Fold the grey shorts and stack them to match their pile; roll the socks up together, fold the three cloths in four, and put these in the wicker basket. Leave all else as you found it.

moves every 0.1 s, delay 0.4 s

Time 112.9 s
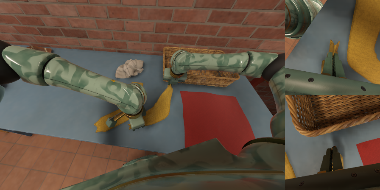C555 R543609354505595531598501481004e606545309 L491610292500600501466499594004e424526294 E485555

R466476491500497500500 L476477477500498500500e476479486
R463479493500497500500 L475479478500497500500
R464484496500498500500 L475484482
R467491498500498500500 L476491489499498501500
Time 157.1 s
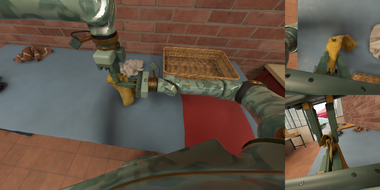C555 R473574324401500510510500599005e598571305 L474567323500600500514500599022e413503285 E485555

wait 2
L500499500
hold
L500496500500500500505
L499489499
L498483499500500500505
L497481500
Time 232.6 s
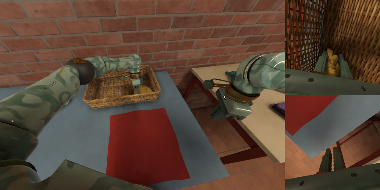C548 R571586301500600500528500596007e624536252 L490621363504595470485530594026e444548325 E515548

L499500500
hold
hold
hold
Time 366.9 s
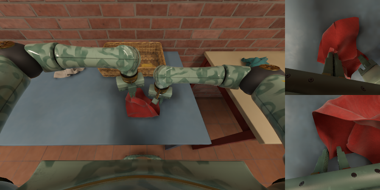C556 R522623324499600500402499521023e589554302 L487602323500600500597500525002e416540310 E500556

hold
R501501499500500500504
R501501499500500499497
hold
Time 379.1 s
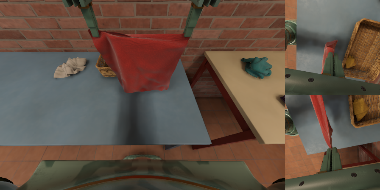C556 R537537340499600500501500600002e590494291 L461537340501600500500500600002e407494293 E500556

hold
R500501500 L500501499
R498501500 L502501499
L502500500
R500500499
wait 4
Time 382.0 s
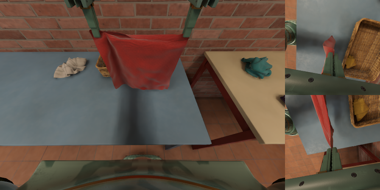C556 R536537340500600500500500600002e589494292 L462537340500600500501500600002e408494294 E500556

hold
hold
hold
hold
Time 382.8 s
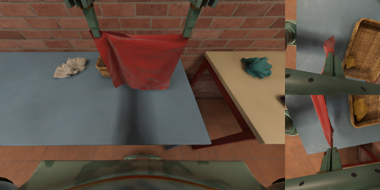C556 R536537340500600500500500600002e589494292 L462537340500600500501500600002e408494294 E500556

hold
hold
hold
hold
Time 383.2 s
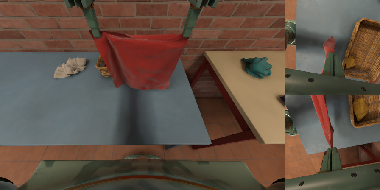C556 R536537340500600500500500600002e589494292 L462537340500600500501500600002e408494294 E500556

hold
hold
hold
hold
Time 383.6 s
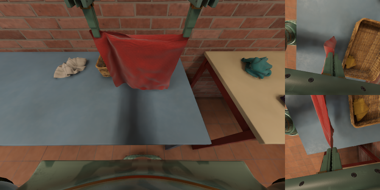C556 R536537340500600500500500600002e589494292 L462537340500600500501500600002e408494294 E500556

hold
hold
hold
hold
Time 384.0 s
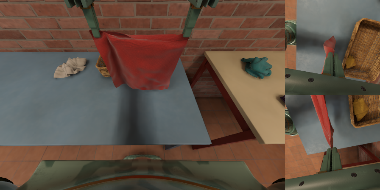C556 R536537340500600500500500600002e589494292 L462537340500600500501500600002e408494294 E500556

R500501509 L498500508500500503500
R500501518 L497501517500500506500
R500502522 L497502523500500507500
R501503522 L497502522500500507500
R501502521 L496501520500500507500
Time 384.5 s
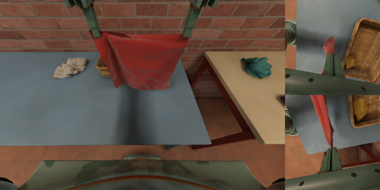C556 R536537340500600500500500600002e589494292 L462537340500600500501500600002e408494294 E500556

R501502521 L495501521501500508500
R501502521 L495501522501500508500
R501502520 L496502520501500507500
R502501512 L496501512501500505500
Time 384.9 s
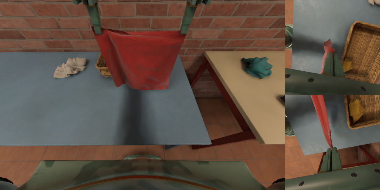C556 R536538348499600500500500600002e584496295 L461538349491600500501501600002e416494297 E500556

hold
hold
hold
L498499500
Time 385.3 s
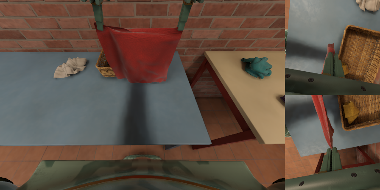C556 R536539358499600500500500600002e576500300 L460539358481598500501500600002e427497302 E500556

hold
R502499500
hold
hold
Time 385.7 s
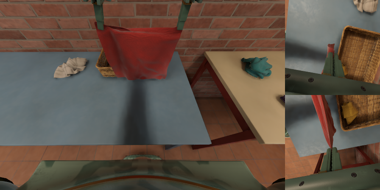C556 R536539358499600500500500600002e576500300 L460539359480598501501500600002e427497302 E500556

hold
hold
hold
hold
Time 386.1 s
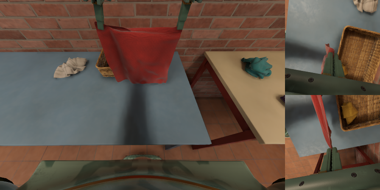C556 R536539359499600500500500600002e576500300 L460539359480598500501500600002e428497302 E500556

hold
R503507499 L498507499
R503514499e506504500 L498514499
R502517499e506504500 L498517499
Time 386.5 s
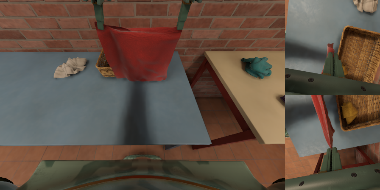C556 R536539359499600500500500600002e576500300 L460539359480598500501500600002e428497302 E500556

R502517496 L497516497
R503516488 L497516488
R503516480 L498516480
R503515472 L498514472
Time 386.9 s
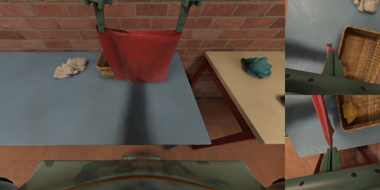C556 R536543358499600500500500600002e578501300 L460543359480598501501500600002e426499303 E500556

R503515468 L498514468
R503516469 L498516469
R503517472 L498517472
R503519475 L497519475
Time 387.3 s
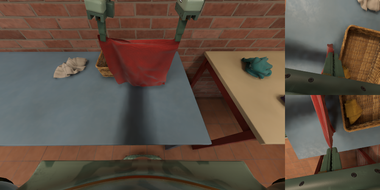C556 R536549354499600501500499600002e583503299 L460549355480598501501499600002e421500302 E500556

R503519476 L497519476
R503519475 L498519476
R503520476 L498519476
R503519477 L498519476
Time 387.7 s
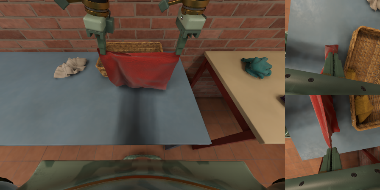C556 R536556342499600501500499600002e592504296 L460556342480598501501499600002e412499299 E500556

R503519476 L498519476
R503518476 L498518476
R503518476 L498518476
R503517476 L498517476
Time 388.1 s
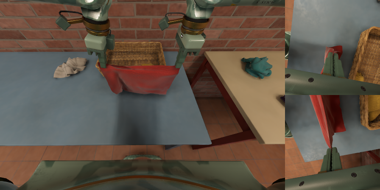C556 R536564332499600501500499600002e598506294 L460564332480598501501499600002e407501298 E500556

R502517476 L498517476e498501499
R503517476e504500497 L498516476
R503516477e504502498 L498515477
R503514477e503505499 L498514477
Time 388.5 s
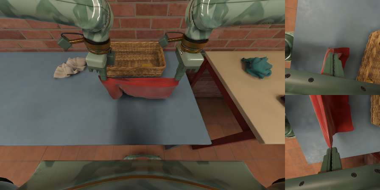C556 R536572322499600501500499600002e602509292 L460572323480598501501499600002e404504298 E500556

R502513478e504504499 L497513478
R503511480 L498511479
R503509480 L498510480
R503509480 L498509480
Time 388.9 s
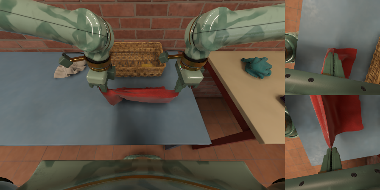C556 R536580313499600501500499600002e604511292 L460580313480598501501499600002e403505298 E500556

R503508480 L498508481
R503507482 L498507482
R503506483 L498505483
R502503489 L497503488
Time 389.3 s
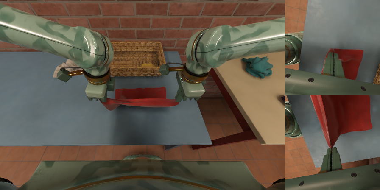C556 R536584304499600501500499600002e605512291 L460584304480598501501499600002e403506298 E500556

R502501495
hold
hold
hold
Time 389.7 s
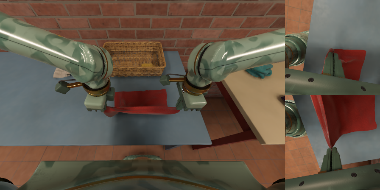C556 R536587297499600500500500600002e606513291 L460587297480598501501499600002e403506299 E500556

hold
hold
R501501507498499498500 L500501505498498499500
R500502515496498499500 L501502510497497498500
R499504520496497499500 L501504513496497497500
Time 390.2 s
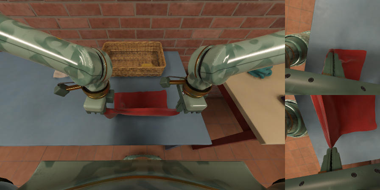C556 R535587296499600500500500600002e606513291 L460587296480598501501500600002e403506299 E500556

R499505520497497499500 L502504514496497496500
R499505520497497499500 L503505516496497495500
R498506520496497500500 L502506517496497495500
R498508521495498500500 L501507517495498497500
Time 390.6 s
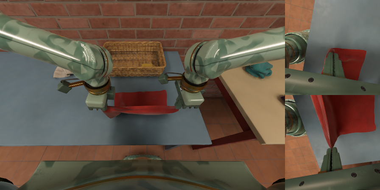C556 R535588301499600496498504600002e604515292 L460588300483599496498504600002e402509299 E500556

R499509522494500500500 L500508519494499499500
R499510522493500500500 L499511520494500500500
R499512522493500500500 L499513521494500500500
R498514522494500500500 L499514521494500500500
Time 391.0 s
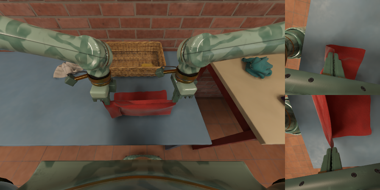C556 R535591309500600490494509599002e602517295 L461591307489599490495510599002e400513299 E500556

R499515521494500500500 L500514520493500499500
R499515519493500500500 L500515519493500499500
R499516518493500500500 L499517519493500500500
R499517518493500500500 L499518518493500500500
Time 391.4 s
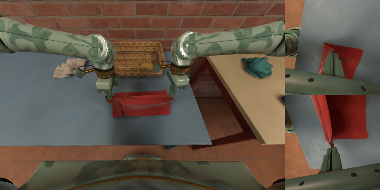C556 R534596319500598480494520598002e598522299 L461596316489597480494520598002e402519302 E500556

R499518517493500500500 L500518516493500500500
R499518514493500500500 L500517514493500500500
R499517512493500500500 L500517512493500500500
R499515510494500500500 L500516510494500500500
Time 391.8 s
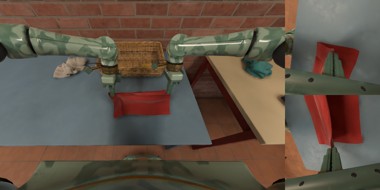C556 R534603328500595469494531595002e591529303 L461603324489594469494531595002e407526306 E500556

R499513509496500499500 L499514509496500500500
R500513507496500499500 L499513507496500500500
R499512506496500500500 L499512506496500500500
R499511505496500500500 L500512505496500500500
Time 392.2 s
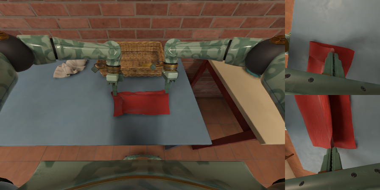C556 R534610334499591459494541591002e582536307 L461611330489590458494541591002e414534309 E500556

R500509503496500500500 L500510503496500500500
R500505501 L500506501
R500502500
hold
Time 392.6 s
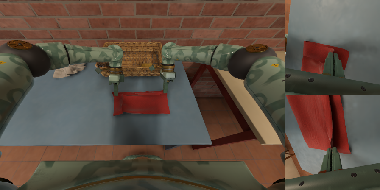C556 R534616337500588453494547588002e575542309 L460616334489587452494547588002e420540310 E500556

hold
hold
R500499499500500500522 L500499500500500500522
hold
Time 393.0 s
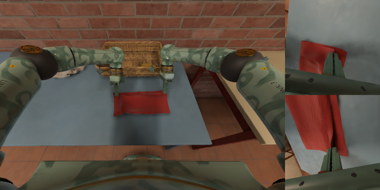C556 R534618338500587450494550586002e571546309 L461619334489586450494550587002e423543311 E500556

hold
hold
hold
hold
hold
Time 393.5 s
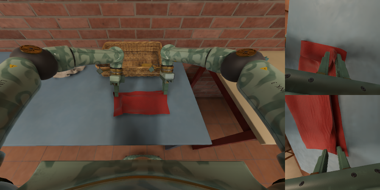C556 R533618338500587450494550587024e571546309 L461619335489586450494550587024e423543311 E500556

R500494506501500500503e498502499 L500494504501500500503
R500489511503500500507e497502499 L500489510502500500507e500499499
R501487510503500500500 L499487511503500500500
R501487507503500500503 L498488507503500500503
R501486505503500500500 L499486505504500500500
R501485503504500500504 L499484503504500500504
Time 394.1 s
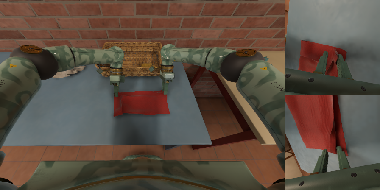C556 R533617339500587451494549587024e571546309 L461618335489586450494549587027e424543311 E500556

R504484501508500500500 L496484501508500499500
R508485499513500500504 L492485500513501497504
R513484496515500500500 L487484497515501496500
R517483493515500500504 L482483494515501496504
